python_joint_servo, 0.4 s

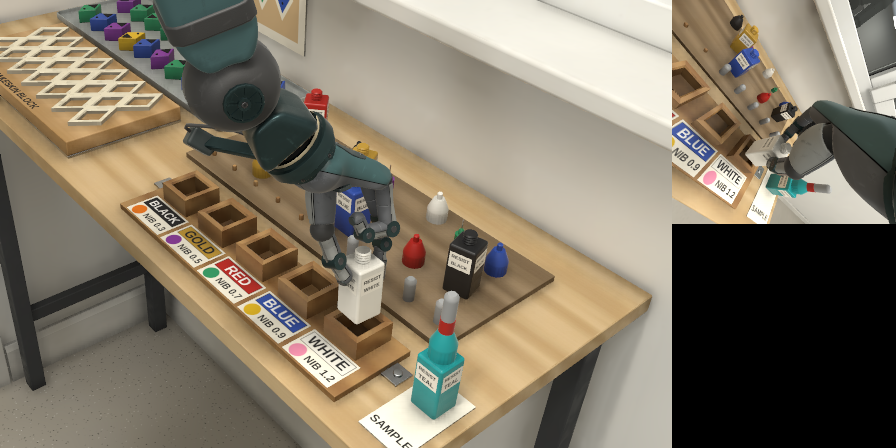R joints 12 49 113 -23 -26, 594 -117 105, 5 -28 -96, 99 15 0, 16, tips 15 26 124, 15 70 126, 6 44 71. Torso joints 757. Camera 208 -632 606, 46 67 -58, 84 -53 6
arm.servo_j([0.214, 0.857, 1.977, -0.395, -0.462])
arm.gripper.move(0.016)
arm.move_thumb(0.015, 0.026, 0.124)
arm.move_index(0.015, 0.070, 0.126)
arm.move_middle(0.006, 0.044, 0.071)
torso.move(0.757)

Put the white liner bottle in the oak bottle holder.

arm.servo_j([0.205, 0.898, 1.977, -0.461, -0.516])
arm.gripper.move(0.001)
arm.move_thumb(0.015, 0.028, 0.124)
arm.move_index(0.015, 0.067, 0.125)
arm.move_middle(0.006, 0.044, 0.070)
